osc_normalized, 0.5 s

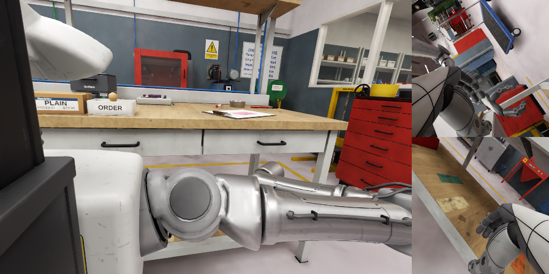R 399 -479 500, 5 2 -100, 93 37 5, 53, tips 13 16 134, 25 86 136, 7 86 136, -11 86 132. L 344 -287 598, 63 -77 -11, 77 64 -1, 45, tips 14 -20 134, 25 -81 135, 6 -81 135, -11 -82 131. Camera -224 -185 967, 94 -23 -25, -22 -97 6

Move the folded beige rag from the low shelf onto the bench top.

[-0.006, -0.002, -0.101, 0.000, 0.000, 0.000, -0.03, 0.000, 0.000, 0.000, 0.000, 0.000, 0.000, 0.000, 0.000, 0.000, 0.000, 0.000, 0.000, 0.000, 0.003, -0.107, 0.000, 0.000, 0.000, 0.14, 0.000, 0.000, 0.000, 0.000, 0.000, 0.000, 0.000, 0.000, 0.000, 0.000, 0.000, 0.000]
